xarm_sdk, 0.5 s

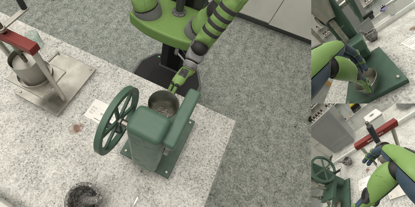R 523 -266 462, 22 84 -49, 91 -36 -21, 118, tips 15 -28 141, 23 110 144, 6 110 144. L 566 225 112, 39 -1 -92, -92 4 -39, 40, tips 15 -13 146, 23 -68 144, 6 -68 144. Camera 1059 346 989, -43 -17 -89, -46 89 5
right.set_servo_cartesian([522.9, -266.5, 462.3, -156.8, -57.6, 48.5])
right.set_gripper_position(850)
right.move_thumb(15.1, -27.7, 140.8)
right.move_index(23.2, 110.2, 143.8)
right.move_middle(6.2, 110.4, 143.8)
left.set_servo_cartesian([565.6, 224.7, 112.5, -156.8, 0.5, -92.5])
left.set_gripper_position(290)
left.move_thumb(14.9, -13.0, 146.4)
left.move_index(23.0, -68.4, 144.1)
left.move_middle(6.5, -68.3, 143.9)

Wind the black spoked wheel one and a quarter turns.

right.set_servo_cartesian([522.9, -266.3, 462.3, -156.9, -57.6, 48.6])
left.set_servo_cartesian([557.9, 257.7, 102.9, -159.8, 0.0, -93.5])
left.move_thumb(14.7, -12.8, 146.3)
left.move_middle(6.5, -67.5, 144.0)
